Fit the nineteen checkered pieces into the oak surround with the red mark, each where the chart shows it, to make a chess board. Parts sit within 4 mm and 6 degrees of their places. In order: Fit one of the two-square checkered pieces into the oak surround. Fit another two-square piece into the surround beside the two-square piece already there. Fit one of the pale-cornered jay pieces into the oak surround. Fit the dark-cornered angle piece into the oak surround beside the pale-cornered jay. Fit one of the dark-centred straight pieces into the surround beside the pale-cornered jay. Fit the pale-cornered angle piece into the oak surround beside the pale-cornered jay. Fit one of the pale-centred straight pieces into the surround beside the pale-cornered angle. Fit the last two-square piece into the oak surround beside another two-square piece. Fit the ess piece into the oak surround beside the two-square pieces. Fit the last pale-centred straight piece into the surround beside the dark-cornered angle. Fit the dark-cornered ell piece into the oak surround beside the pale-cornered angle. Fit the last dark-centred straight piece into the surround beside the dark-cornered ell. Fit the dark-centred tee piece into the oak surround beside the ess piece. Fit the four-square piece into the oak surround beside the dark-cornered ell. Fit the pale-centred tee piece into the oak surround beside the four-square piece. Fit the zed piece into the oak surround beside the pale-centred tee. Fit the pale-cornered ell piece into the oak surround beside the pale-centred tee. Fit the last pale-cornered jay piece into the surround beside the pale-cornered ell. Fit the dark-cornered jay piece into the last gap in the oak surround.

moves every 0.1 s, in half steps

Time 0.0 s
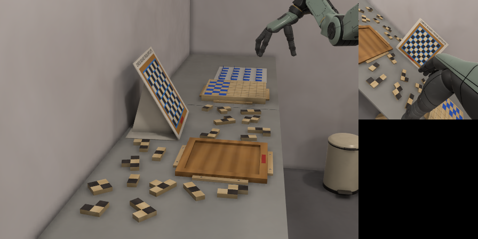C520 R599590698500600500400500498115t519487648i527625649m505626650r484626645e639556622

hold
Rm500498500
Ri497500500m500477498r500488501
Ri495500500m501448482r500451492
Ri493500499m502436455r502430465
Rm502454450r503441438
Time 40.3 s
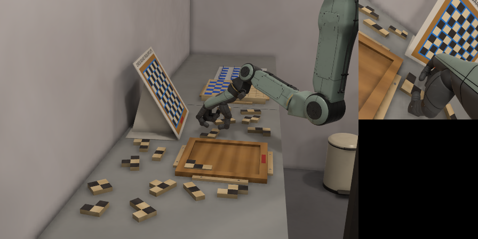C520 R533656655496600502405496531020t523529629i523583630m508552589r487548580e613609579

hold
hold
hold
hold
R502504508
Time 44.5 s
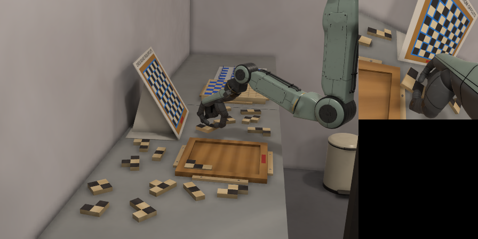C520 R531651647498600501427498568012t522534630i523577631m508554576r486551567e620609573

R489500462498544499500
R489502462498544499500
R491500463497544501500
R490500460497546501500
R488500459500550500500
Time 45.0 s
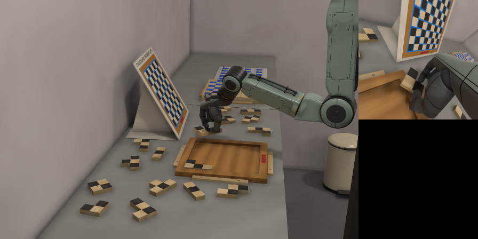C520 R528651636498600501463499593012t522534630i523577631m508554576r486551567e623609574

R488500456500552500500
R486500452497556501500
R485502450496556499500
R488508456496550499500
R490514467497538498500
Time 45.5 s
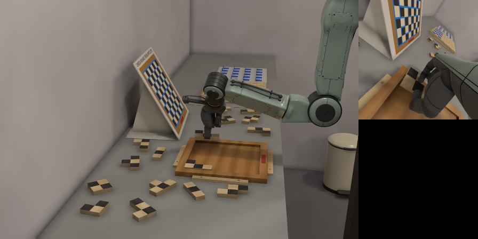C520 R525652624497600502512499599012t522534630i523577631m508554576r486551567e613609578

R494518480497524498500
R498520492
R499512497498502499500
R500504500
R500500500497500501500
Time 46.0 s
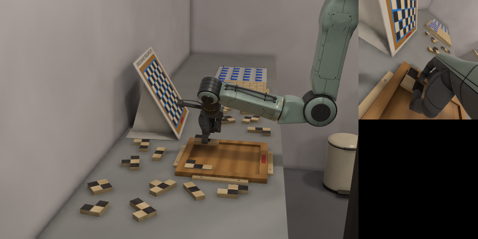C520 R525656622498600501519500598012t522534630i523577631m508554576r486551567e609609579

hold
hold
R500502500
R500504500
R500506500
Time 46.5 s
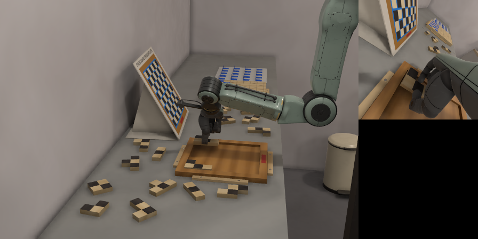C520 R524656622498600500519501598012t522534630i523577631m508554576r486551567e609609579

R500506500
R500508500
R500510500
R500512500
R500512500
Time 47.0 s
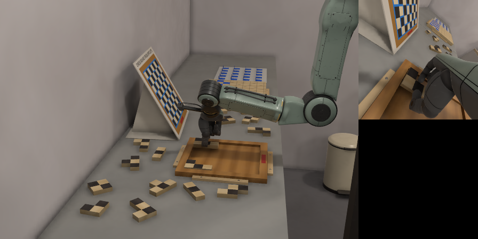C520 R524659622498600500519501598012t522534630i523577631m508554576r486551567e609609579

R500510500
R500506500
R499502502
R498500503
R496500502
